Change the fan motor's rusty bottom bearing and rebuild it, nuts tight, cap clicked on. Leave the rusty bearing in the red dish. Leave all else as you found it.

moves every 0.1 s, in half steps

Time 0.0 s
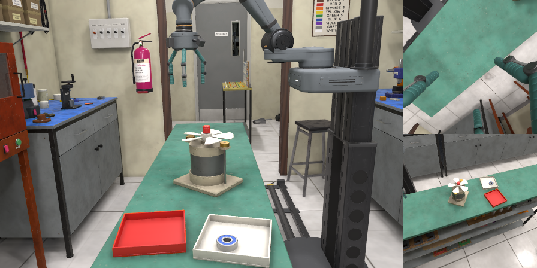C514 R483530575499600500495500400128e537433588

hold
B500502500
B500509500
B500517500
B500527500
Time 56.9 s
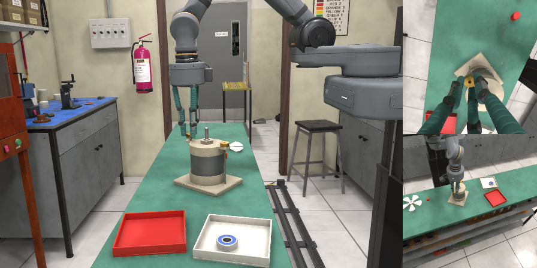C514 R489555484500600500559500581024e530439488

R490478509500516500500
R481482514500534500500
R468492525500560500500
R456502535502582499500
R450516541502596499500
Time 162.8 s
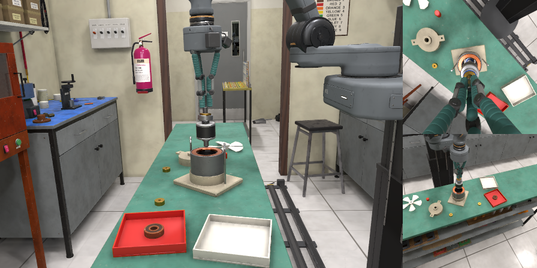C514 R501534473500600500599500489009e548426484

R502502499
hold
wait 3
R503494501
hold
hold
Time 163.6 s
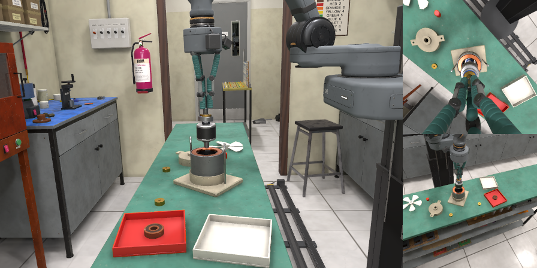C514 R501534473500600500599500489009e548426484

R502494499
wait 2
R503510501
R503530503e485512505
R503550503
R503558503
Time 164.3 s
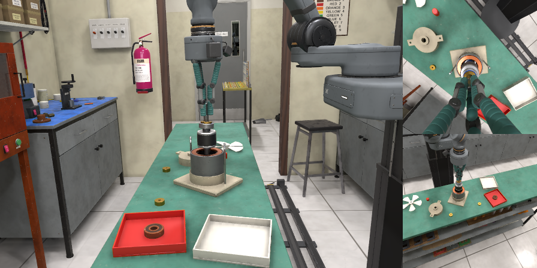C514 R501541474500600500599500489009e545429484

R503554501
R502542499
R502528499
R503518501
R503514501
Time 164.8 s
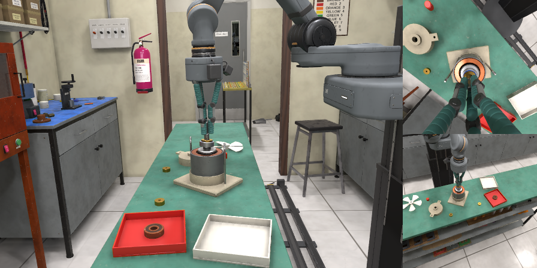C514 R501553474500600500599500489009e538433483

R503514501
R502518499
R502520499
R502520499
R502522499
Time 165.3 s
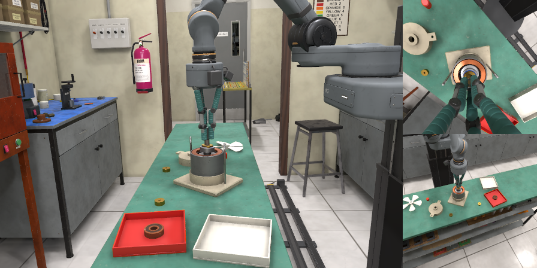C514 R501556474500600500599500489009e535435482

R500524500
hold
hold
hold
R502512499
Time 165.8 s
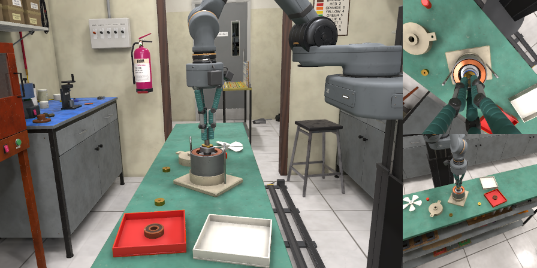C514 R501556474500600500599500489009e535435482

R502504499500500500512
R502502499
hold
hold
R501502502
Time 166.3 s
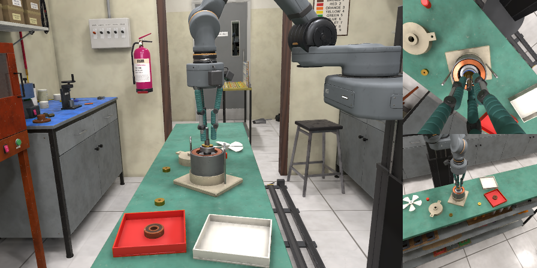C514 R501556473499600500599501489020e536435482

hold
hold
hold
R500482500
R500464500
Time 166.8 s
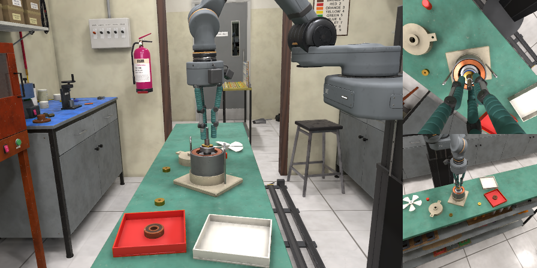C514 R501554474500600500599500489021e537434483

R498446501
R498442507502500499529
R495454523
R488474542499498498500
R481498567
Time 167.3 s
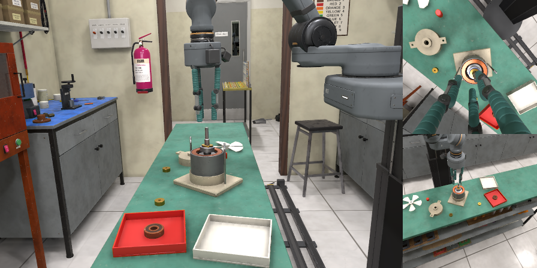C514 R499543480500600500600500490040e543430487

R476518585
R476534591
R478542589
R477548587
R478554584501498502500
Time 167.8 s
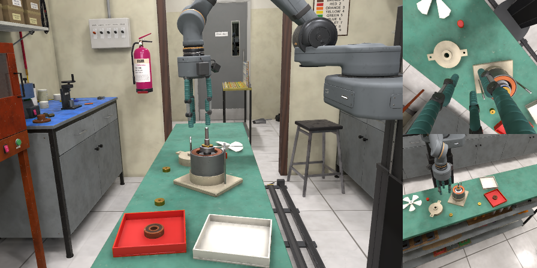C514 R493553504501600500600499490050e536436499

R480560582
R480564576
R481568567
R484570557
R491560537
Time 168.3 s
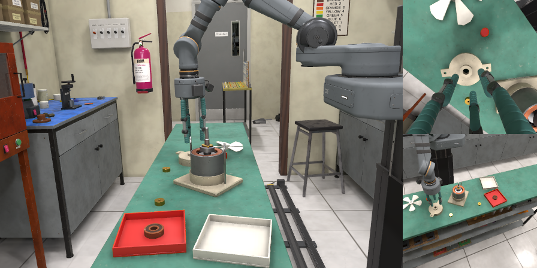C514 R489571522501600500600499491050e526450512

R495544518
R497522505
hold
hold
R500498500500498500500
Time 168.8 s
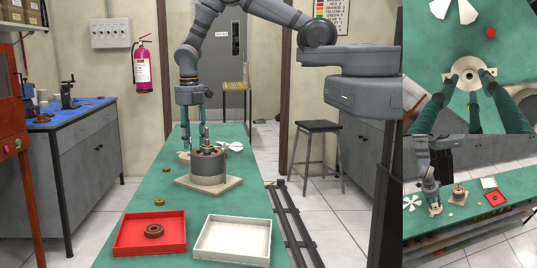C514 R488575523500600500600500491050e524455514

hold
R500500500
R500504500
R501518502
R499532503
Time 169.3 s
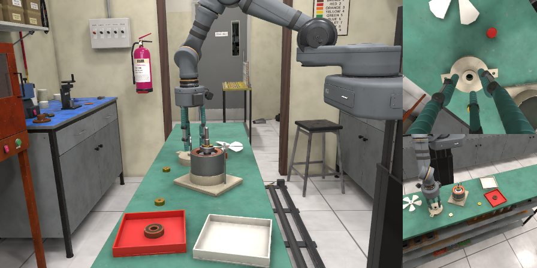C514 R489577524500600500600500492050e523456514

R499536503
R498530501
R500516500
hold
hold
R502500499500500500476
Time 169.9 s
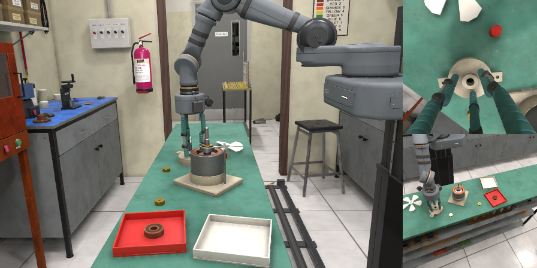C514 R488582524500600500600500492050e521460515

hold
hold
hold
hold
hold
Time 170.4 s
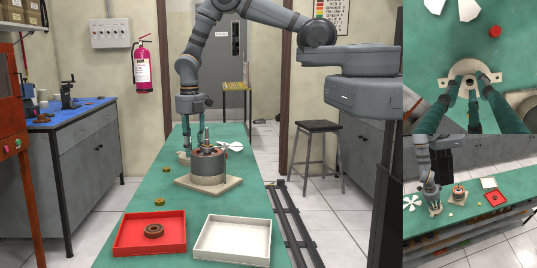C514 R489583524500600500600500492035e521460515

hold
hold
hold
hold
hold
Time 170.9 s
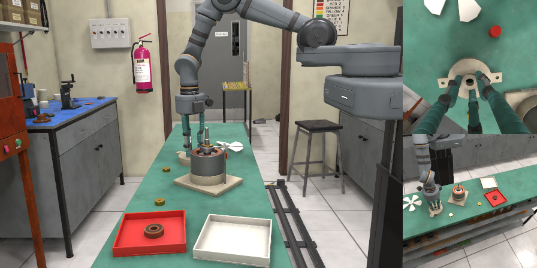C514 R489583524500600500600500492035e521460515

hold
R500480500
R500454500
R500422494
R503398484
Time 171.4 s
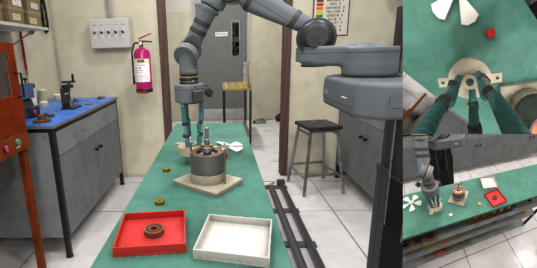C514 R489571523500600500600500492036e524454514

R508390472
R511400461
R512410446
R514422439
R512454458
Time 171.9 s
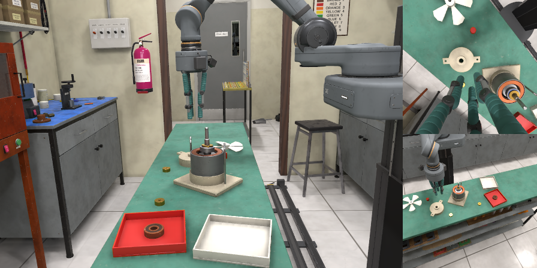C514 R491546511499600500600501492026e537436505

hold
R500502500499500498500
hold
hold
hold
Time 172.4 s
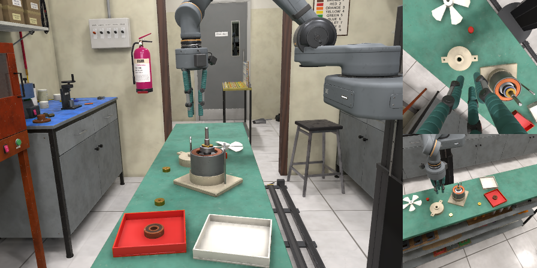C514 R492546510500600500600500492026e538435503

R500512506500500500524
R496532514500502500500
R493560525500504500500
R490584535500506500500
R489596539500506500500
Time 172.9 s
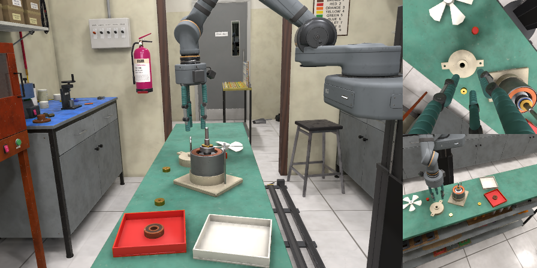C514 R490560516501600500599499489050e531442507

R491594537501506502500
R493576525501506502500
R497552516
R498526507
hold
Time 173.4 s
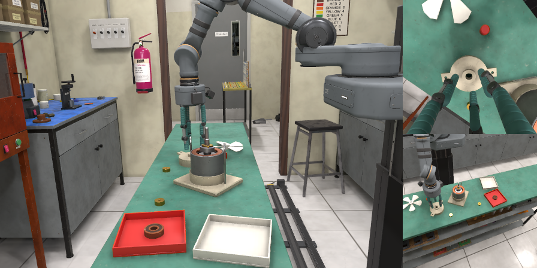C514 R489575521500600500599500486050e523454513

hold
hold
R499516503
R497532505
R499536504
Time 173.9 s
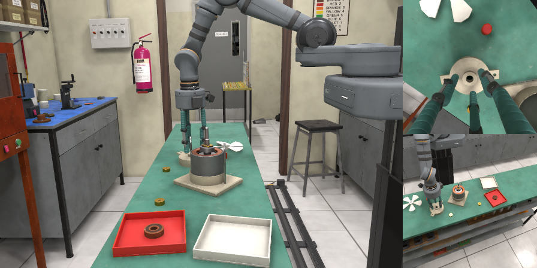C514 R489579522500600500599500486050e522456513

R499530503
R500516500
hold
hold
R500500500500500500476
hold
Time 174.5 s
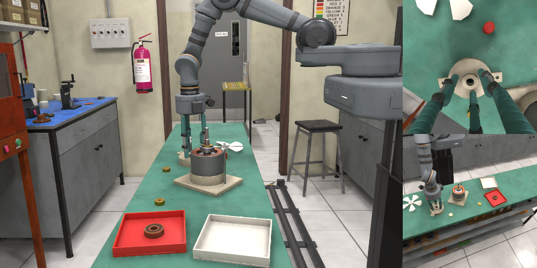C514 R489582522500600500599500486049e520459514

hold
hold
hold
hold
hold
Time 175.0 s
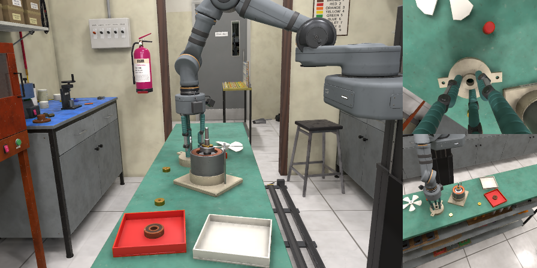C514 R489582522500600500599500486035e520459514

hold
hold
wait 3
R498500501
hold
hold
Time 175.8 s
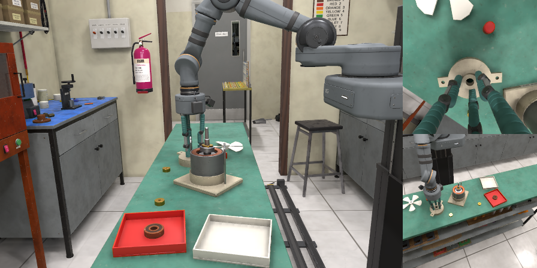C514 R489582522500600500599500486034e520459514

hold
R500480500
R499454498
R500422494
R506400486500498500500
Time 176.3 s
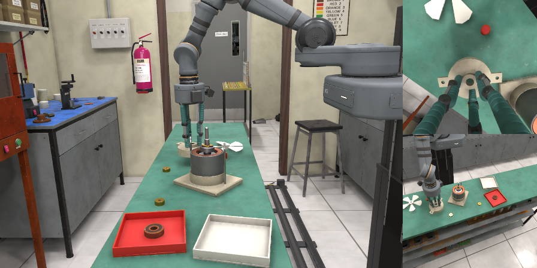C514 R489571521500600500599500486034e524453512

R509390474
R509392463500496500500
R511402448
R515410434499496498500
R520420423499496498500
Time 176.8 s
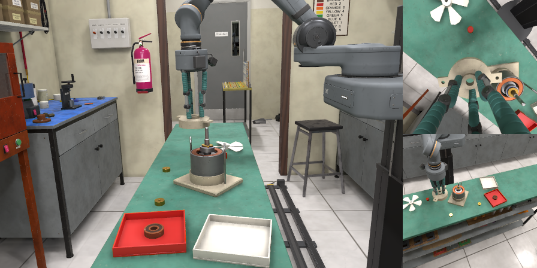C514 R492545508500600500599500489034e537435503

R522430411
R526446402500496500500
R526462397
R526480395499496498500
R524496402499496498500
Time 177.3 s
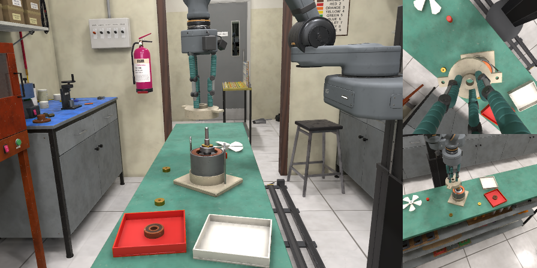C514 R499534482500600501600500492034e547427489

R518510425
R513518456
R507512481
hold
hold
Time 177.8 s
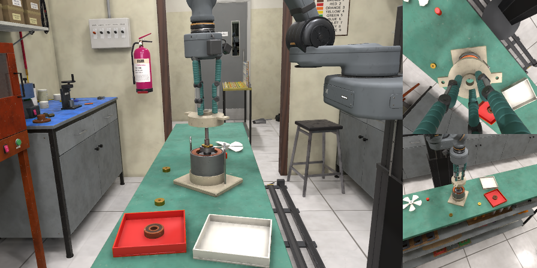C514 R501537474500600500600500493034e546427483

R501516502500496500500
R501536502500492500500
R503556501
R500564500
R503556501
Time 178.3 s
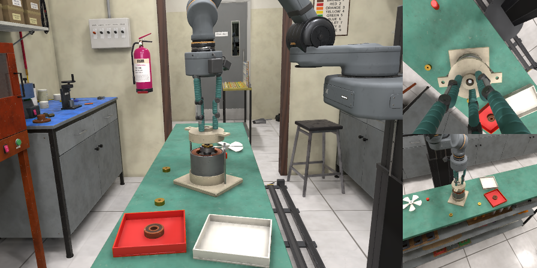C514 R501550474500600500600500496034e539431482

R500538500
R502524499
R502518499
R500516500
R500516500
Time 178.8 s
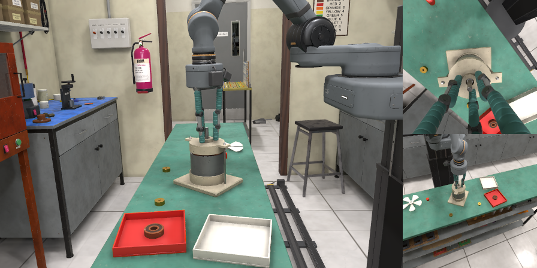C514 R501557474500600500600500496034e534435481

R500516500
R500518500
hold
R500516500
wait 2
R500508500
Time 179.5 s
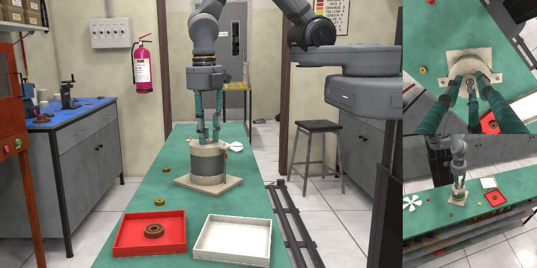C514 R501558474500600500600500496034e533435481

R500502500500500500511
hold
hold
hold
R500498500
hold
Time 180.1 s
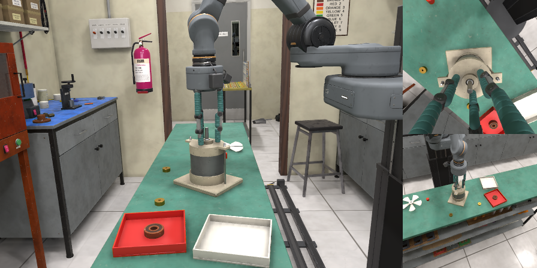C514 R501558474500600500600500496046e533435481

hold
hold
R500480500
R500460500
R500444500
R499442496499498498493
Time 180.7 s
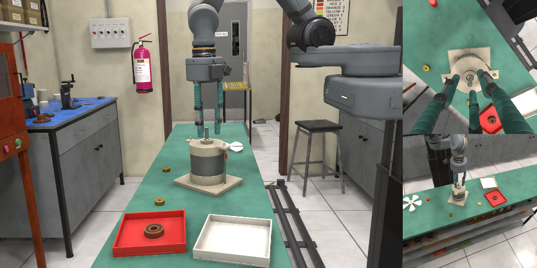C514 R501551474499600500600501496046e538432482

R484454484499492498500
R467474468500486500500
R448494447502476499500
R432510431502468499500
R427530427500464500500
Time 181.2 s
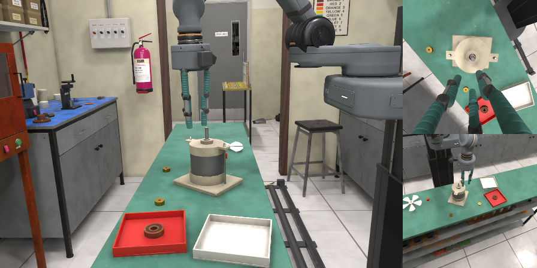C514 R491545463500600500599500513039e534433475

R430544430500464500500
R436558436498464501500
R442568443499464503500
R451580452499464503500
R460590460499464503500
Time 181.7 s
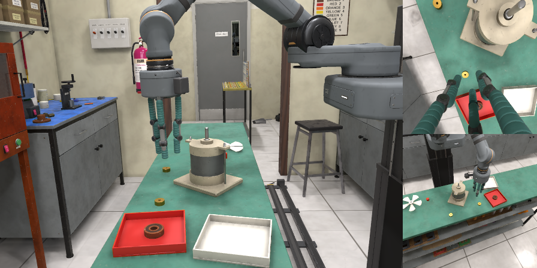C514 R474561447501600500589499545039e517450462

R470596472499464503500
R479596481499466503500
R489578491499476503500
R495554497499486503500
R500526500499492503500
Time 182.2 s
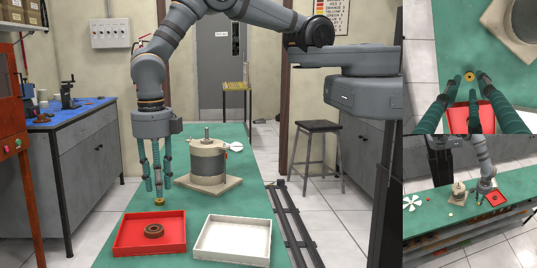C514 R470582442501600500575499566039e509467456

hold
hold
hold
R499514503
R499526503
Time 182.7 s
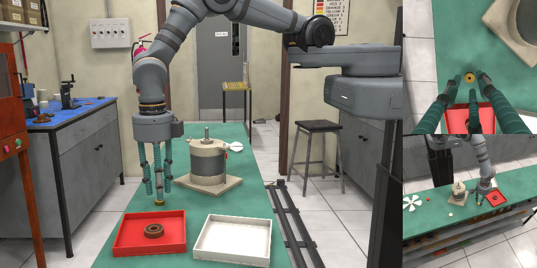C514 R470584442500600500574500567039e508468456

R498526501
R498520501
R500512500
hold
hold
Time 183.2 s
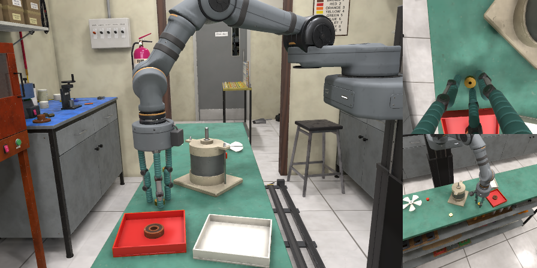C514 R469589442500600500574500567039e507472456

R500500500500500500481
hold
hold
hold
hold
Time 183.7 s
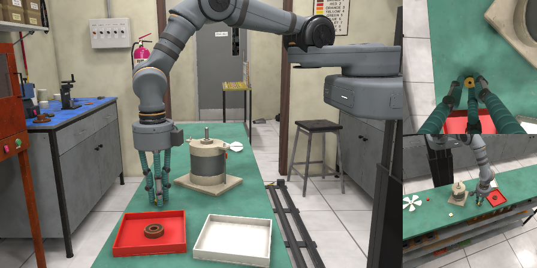C514 R469589442500600500574500567024e507472456

hold
hold
R500500500500500500495
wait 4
R500482500
R503460501500498500500
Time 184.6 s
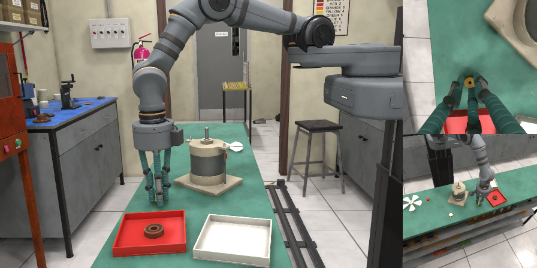C514 R469587442500600500574500567024e507471456

R508432504500490500500
R515414508500482500500
R525404513500474500500
R540406519499468498500
R552414526501466497500e557430535
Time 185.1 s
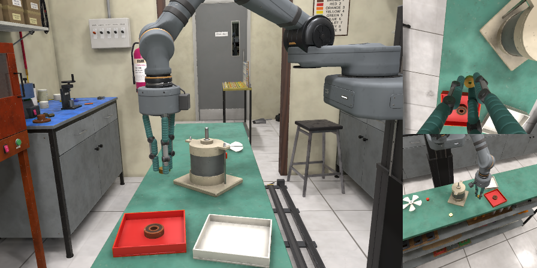C514 R475565445499600500561501580024e517452461

R560422529501466497500
R570432535499466498500
R577440539499466498500
R584452541501466497500
R587460542501466496500
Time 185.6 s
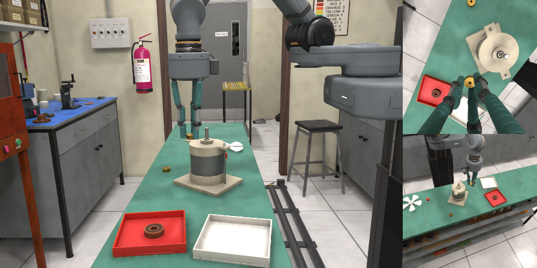C514 R493548454498600500533501594024e535435472

R587470542501468496500
R584480541501470497500
R565494532501476497500
R542502520499484498500
R519504509
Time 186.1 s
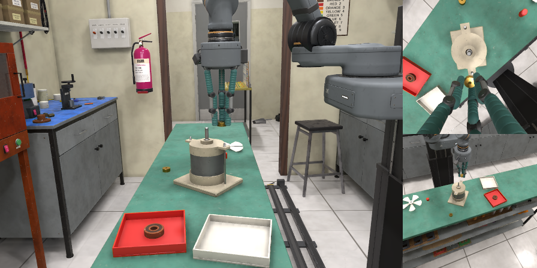C514 R512543463499600500510500600024e550427480

R507502502
R503502501501500497500
R500500500
hold
hold
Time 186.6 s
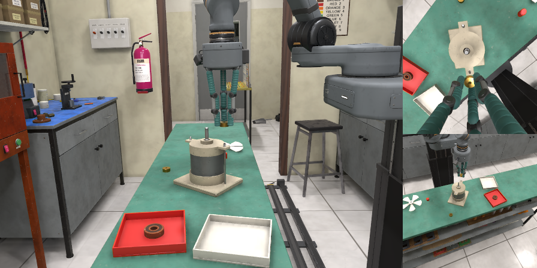C514 R513544463500600500509500600024e550427480

R500518500
R501536502
R498550501
R498552501
R500540500
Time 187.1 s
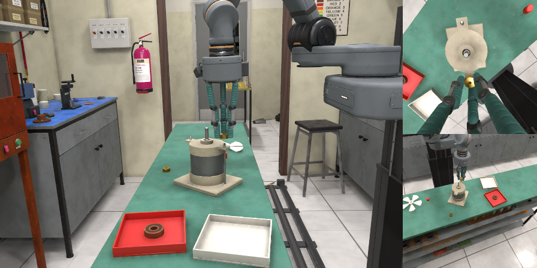C514 R512553464501600500509500600024e543431478

R502522499
R502512499
R500510500
hold
R500504500
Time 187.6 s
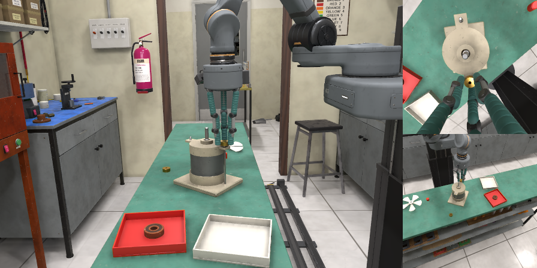C514 R513557464500600500509500600024e541433477

hold
hold
R500504500500532500500
R500504500500566500500
R500504500500592500500
R500504500500604500500
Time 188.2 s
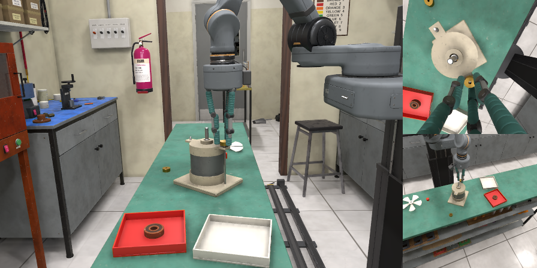C514 R513557464500600500556500583024e541433476

R500504500500612500500
R500504500503614501500
R498504501503616501500
R498504501500616500500
R498504501500614500500
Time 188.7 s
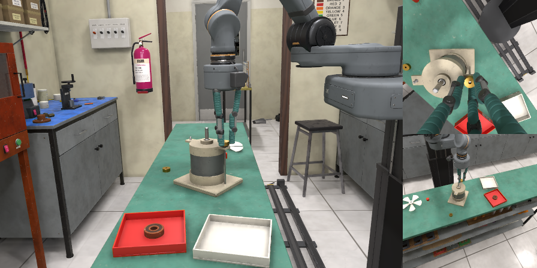C514 R513557464500600500600500492024e540432476

R497504499502612499500
R497504499502614499500
R498504501500616500500
R498504501501614502500
R498504501502614499500
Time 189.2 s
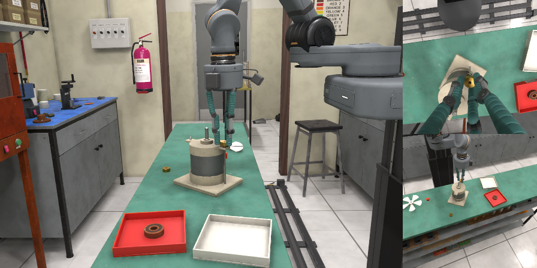C514 R513557464500600500544500410024e539432474

R498504501502614499500
R498504501502614499500
R498504501502616499500
R498504501502614499500
R498502501502612499500e497502499
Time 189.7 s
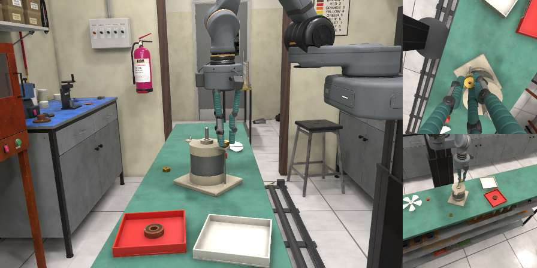C514 R513557464500600500444500417024e538431472

R498502501502612499500
R498502501501614502500
R498502501503614501500
R498502501502614499500
R500502500502614499500
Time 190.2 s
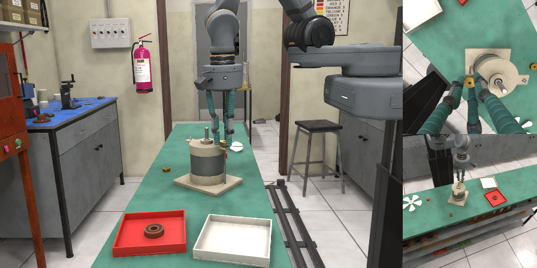C514 R513557464500600500400500507024e537430472

R500502500502614499500
R500502500502610499500
R500502500502598499500
R500502500502578499510
R500502500502542499508
